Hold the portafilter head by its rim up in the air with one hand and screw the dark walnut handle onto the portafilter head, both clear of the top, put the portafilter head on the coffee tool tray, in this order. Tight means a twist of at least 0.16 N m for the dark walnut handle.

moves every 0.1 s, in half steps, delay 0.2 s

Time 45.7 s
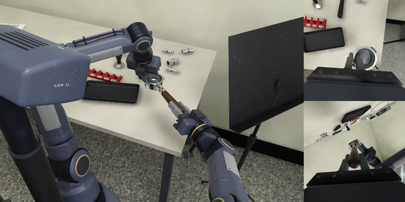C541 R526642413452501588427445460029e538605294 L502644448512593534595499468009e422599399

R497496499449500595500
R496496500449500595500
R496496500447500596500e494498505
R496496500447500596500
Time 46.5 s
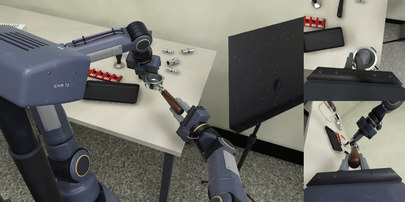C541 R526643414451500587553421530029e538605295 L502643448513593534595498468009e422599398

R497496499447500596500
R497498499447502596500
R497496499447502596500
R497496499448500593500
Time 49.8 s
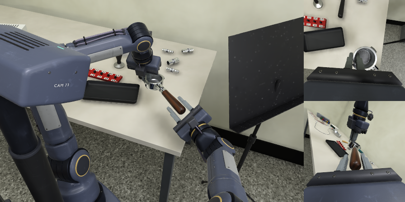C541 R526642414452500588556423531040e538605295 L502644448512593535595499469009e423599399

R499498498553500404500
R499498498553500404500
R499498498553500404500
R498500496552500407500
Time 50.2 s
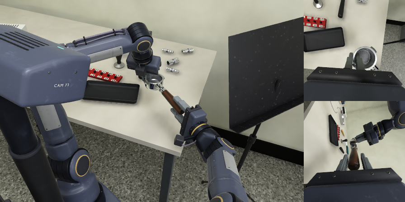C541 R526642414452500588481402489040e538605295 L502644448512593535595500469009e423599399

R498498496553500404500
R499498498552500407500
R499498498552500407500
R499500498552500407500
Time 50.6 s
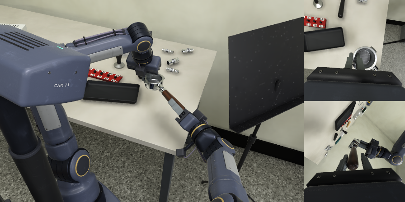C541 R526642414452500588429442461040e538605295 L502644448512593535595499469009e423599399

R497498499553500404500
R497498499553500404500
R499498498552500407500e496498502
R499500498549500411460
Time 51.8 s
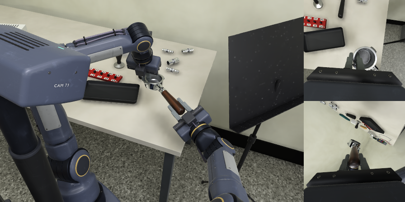C541 R526642414452500588417533454029e538605295 L502644448512593535595500469009e423599399

R497498499448500593500
R497498499447500596500
R497498499448500593500
R496498500447500596500
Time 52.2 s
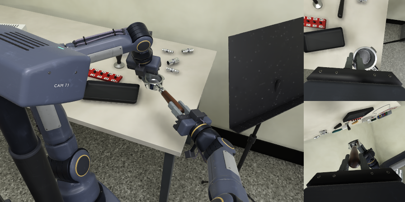C541 R526642414452500588427445460029e538605295 L502644448512593534595500468009e423599399

R496498500449500595500
R495498498449500595500
R495498498449500595500
R496496500449500595500
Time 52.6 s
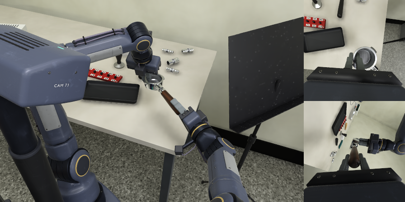C541 R526643414452500588477404487029e538605295 L502644448512593534595499467009e422599399

R496496500448500593500
R496496500447500596500
R496496500449500595500
R496496500449500595500
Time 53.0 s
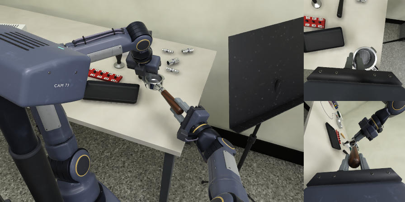C541 R526643414452500587554421530029e538605295 L502643448513593534595498468009e422599398

R496496500450500592500
R496496500448500593500
R496496500447500596500
R496496500447500596500
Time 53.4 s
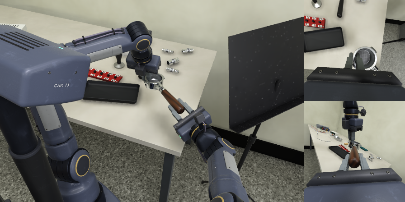C541 R526643414451500587585480548029e538606295 L502643448513593534595498468009e422599399

R497496499448500593500
R497496499448500593500
R497496499446502594500
R497496499448502593500e493496504
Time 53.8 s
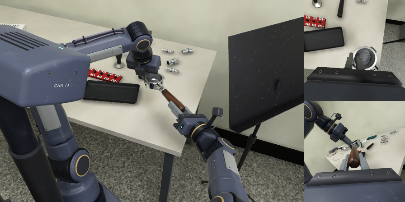C541 R526643414451500587565566536029e538605295 L502644448513593534595498469009e423599399

R497498499449502595500
R498498501448500593511
R500496500448500593500
R499498498452502587500
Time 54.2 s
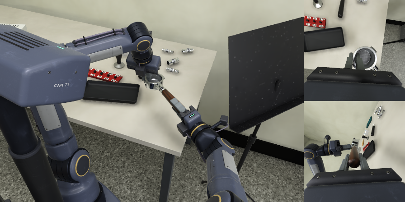C541 R525642414451500587502600501029e537605296 L502644448512593535595499470009e423599399

R499498498470502553500
R499498498491500518500
R499498498499500503500
hold
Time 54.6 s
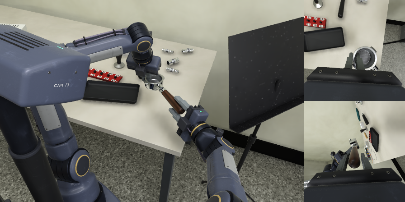C541 R525642414451500587470594483040e537605296 L502644448512593535595500469009e423599399

hold
hold
R499500498522500460500
R499500498545500420500
R499498498554500406500
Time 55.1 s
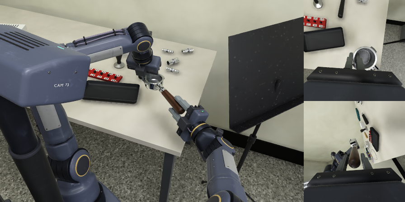C541 R525642414452500587481598489040e537605296 L502644448512593535595500469009e423599399

R499498498552500407500
R499498498552500407500
R499498498552500407500
R499500498552500407500
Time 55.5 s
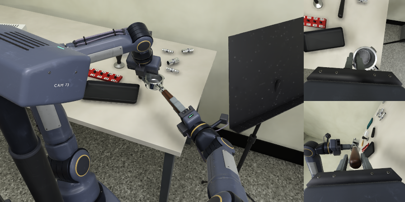C541 R525642414451500587549583527040e538605295 L502644448512593535595499469009e423599399

R499500498552500407500
R499498498553500404500
R499498498552500407500
R499498498554500406500
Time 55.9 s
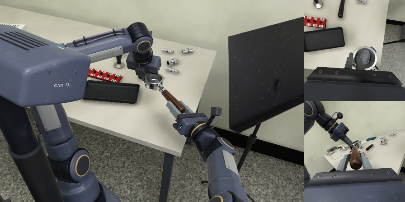C541 R525642414452500587586515548040e538605295 L502644448512593535595500469009e423599399

R498500496552500407500e496498502
R498498496552500407500
R497498499553500404500
R499498498553500404500
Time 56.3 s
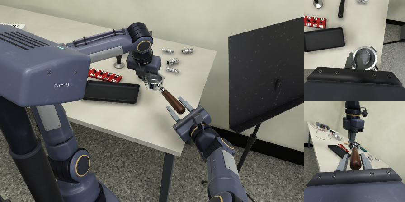C541 R525642414452500588563430535040e538605295 L502644448512593535595500469009e423599399

R499498498552500407500
R499498498552500407500
R499500498552500407500
R499500498551500405500
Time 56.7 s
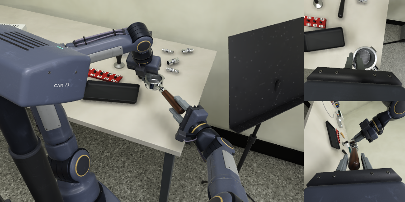C541 R525642414452500588507400504040e538605295 L502644448512593535595499469009e423599399

R499498498553500404500
R499498498554500406500
R499498498554500406500
R498498496552500407500
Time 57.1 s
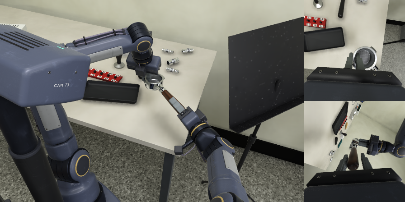C541 R525642414452500588435433464040e538606295 L502644448512593535595499469009e423599399

R498498496551500405500
R497500499553500404500
R497500499552500407500
R499498498552500407500
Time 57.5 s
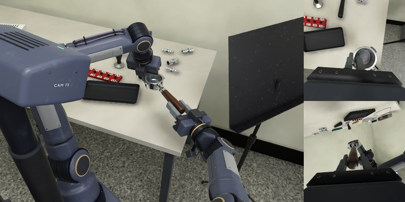C541 R525642414451500587413509452040e539606295 L502644448512593535595499469009e423599399

R499498498548500413460e495498503
R499498498530500445500
R499498498513500476500
R501498497503502496500
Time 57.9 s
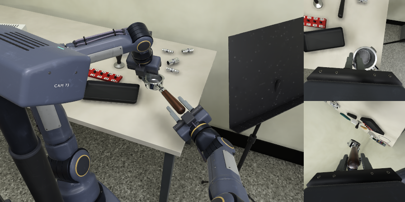C541 R525642414451500587432563462039e538606295 L502644448512593535595499469009e423599399

R499500498496502509500
R499498498477500543500
R499498498458500577500
R499498498450500592500
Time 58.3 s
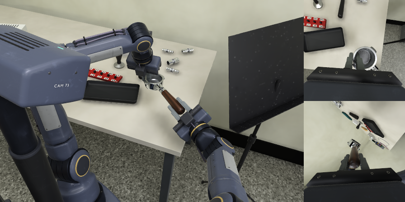C541 R525642414451500587425551458029e538605295 L502644448512593535595500469009e423599399

R496498497449500595500
R497498499448500593500
R497498499447500596500
R497498499449500595500
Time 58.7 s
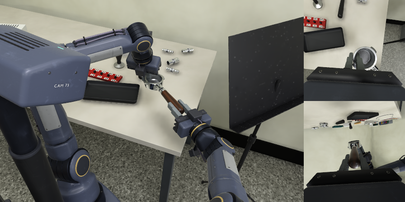C541 R526642414452500588416473453029e538605295 L502644448512593535595500468009e423599399

R496498497449500595500
R496498497448500593500
R497498499447500596500
R496498500448500593500
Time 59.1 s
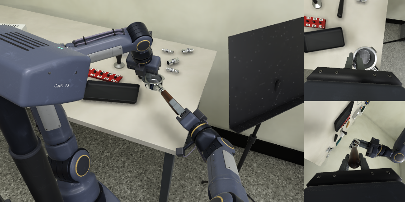C541 R526642414452500588460411478029e538605295 L502644447512593534595499468009e422599399

R495498498450500592500
R495496498449500595500
R495496498447500596500
R496496500448500593500
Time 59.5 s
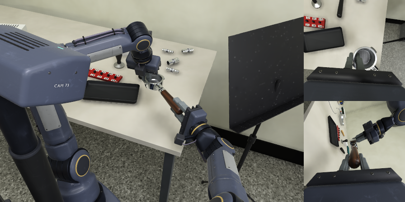C541 R526643414452500588530406516029e538605295 L502644448513593534595499468009e422599399

R496496500450500592500
R497496499447500596500
R497496499448500593500
R497496499447500596500
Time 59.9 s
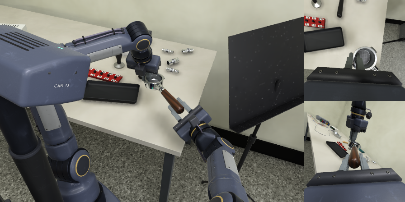C541 R526643414452500587580460545029e538605295 L502643448513593533595498468009e422599399

R497496499448500593500
R497496499447500596500
R497498499450502592500
R497498499447502596500
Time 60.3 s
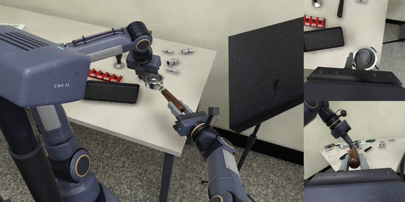C541 R525642414451500587576550542029e538605296 L502643448513593534595498469009e422599399

R499496498448500593500
R499496498448500593500
R499498498450502592511
R499498498449502595500
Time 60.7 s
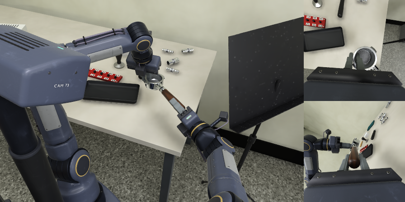C541 R525642414451501587529594515029e538605295 L502644448512593534595499469009e423599399

R499498498453500589500
R499498498471500555500
R499500498489500519500
hold
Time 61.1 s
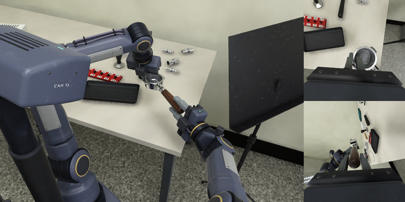C541 R525642414451500587470594483040e538605296 L502644448512593535595500469009e423599399

R499498498
hold
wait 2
R499498498522500460500e496496504
R499498498545500420500
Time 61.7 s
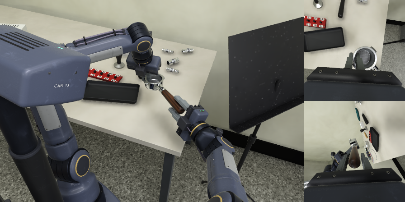C541 R525642414451500587470594483040e538605296 L502644448512593535595500469009e423599399

R499498498554500406500
R499500498554500406500
R499500498554500406500
R499498498552500407500
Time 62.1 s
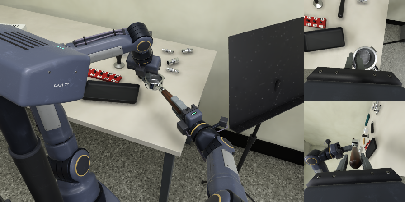C541 R525642414451500587534592519040e537605296 L502644448512593535595500469009e423599399

R499498498552500407500
R499498498554500406500
R499500498553500404500
R498500496553500404500
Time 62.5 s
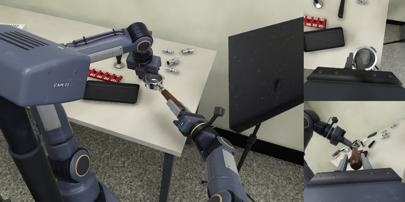C541 R525642414451500587582535546040e538605296 L502644448512593535595499469009e423599399

R498498496552500407500
R499498498552500407500
R499498498552500407500
R499498498554500406500
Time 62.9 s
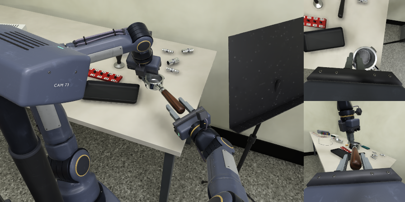C541 R525642414452500588574446541040e538605295 L502644448512593535595499469009e423599399

R499498498554500406500
R499500498552500407500
R499500498552500407500
R499498498551500405500
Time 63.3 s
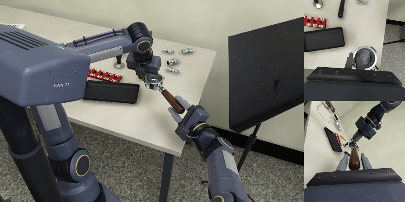C541 R525642414452500588525404513040e539605295 L502644448512593535595499469009e423599399

R497498499551500405500e495498503
R496498497553500404500
R499498498552500407500
R499498498552500407500
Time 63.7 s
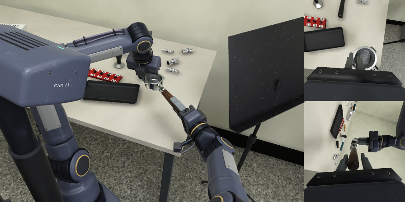C541 R525642414452500587448420471040e538605296 L502644448512593535595499469009e423599399

R499498498552500407500
R499500498552500407500
R499500498553500404500
R499498498552500407500
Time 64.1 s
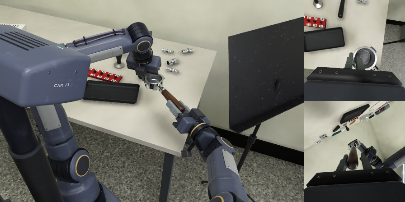C541 R525642414451500587415479453040e538606295 L502644448512593535595499469009e423599399

R498498496552500407500
R498498496548500413460
R499498498530500445500
R499498498513500478500
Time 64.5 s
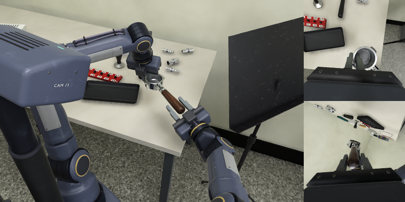C541 R525642414451500587427555459040e539606295 L502644448512593535595499469009e423599399

R497500499503500496500
R497498499496500509500
R497498499477500543500
R499498498458500577500
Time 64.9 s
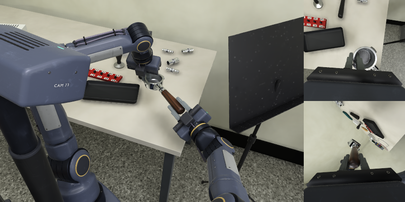C541 R525642414452500587428557460029e539606295 L502644448512593535595500469009e423599399

R498498496449500590500
R496498497448500593500
R497498499447500596500
R497498499449500595500
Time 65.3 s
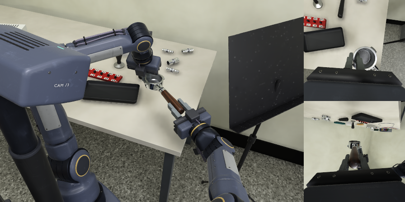C541 R525642414452500588412493452029e539606295 L502644448512593535595500468009e423599399

R497498499449500595500
R497498499449500595500
R496498500450500592500e494498505
R496498500450500592500
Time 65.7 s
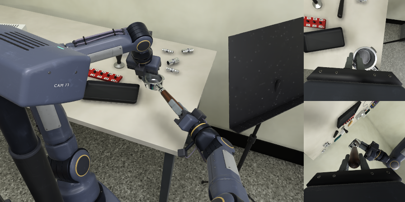C541 R526642414452500588452416474029e539606295 L502644448512593534595499468009e422599399

R495496498449500595500
R495496498449500595500
R496496500449500595500
R496496500449500595500
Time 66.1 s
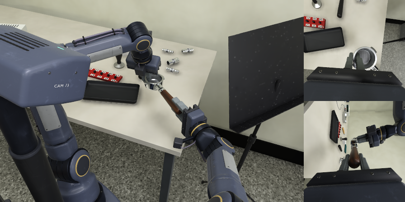C541 R525643414452500588512401507029e538605296 L502643448513593534595499467009e422599399

R496496500449500595500
R496496500447500596500
R497496499448500593500
R497496499448500593500
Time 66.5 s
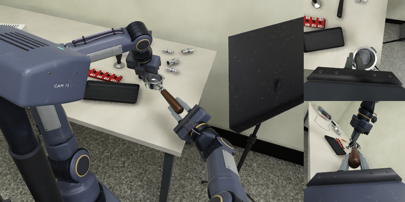C541 R525643414451500587576452543029e538605296 L502643448513593533595498468009e422599398

R497496499448500593500
R497496499448500593500
R497496499447502596500
R497496499448502593500
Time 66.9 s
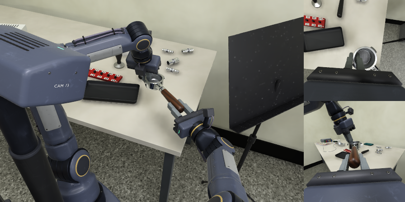C541 R525642414451500587585521548029e538605296 L502643448513593534595498469009e422599399

R497498499447500596500
R498498501447500596500
R500498500448500593500
R499496498446500594511
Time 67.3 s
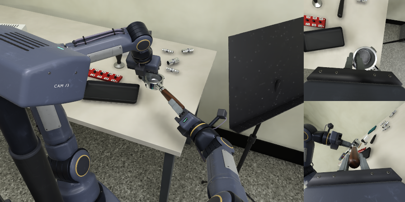C541 R525642414451500587545585525029e538605296 L502644448512593534595499469009e423599399

R499498498447500596500
R497498499453502589500
R499498498470500555500
hold
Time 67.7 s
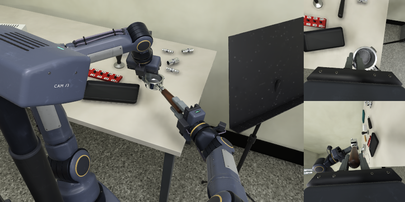C541 R525642415452500588478597488040e538605296 L502644448512593535595500469009e423599399

hold
R499500498
hold
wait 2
R499498498521500461500
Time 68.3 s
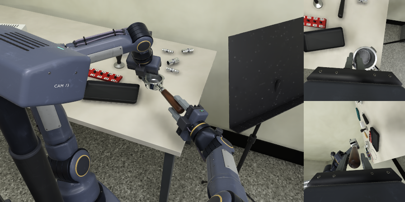C541 R525642415451500587470594484040e538605296 L502644448512593535595500469009e423599399

R499498498543500420500
R499498498552500407500
R499498498553500409500e497498504
R499498498554500406500
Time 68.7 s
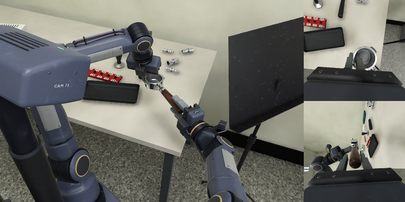C541 R525642415451500587526596514040e538605296 L502644448512593535595499469009e423599399

R497498499552500407500
R499500498552500407500
R499500498553500404500
R499498498554500406500
